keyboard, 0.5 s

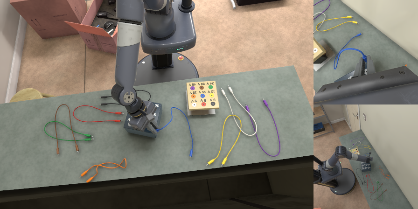R -68 810 204, 41 84 -35, -45 -14 -88, 10. Base. Camera 968, -7 93 36, 100 8 0

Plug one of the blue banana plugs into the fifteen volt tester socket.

> a39 r1 w26 k2 l19 x10
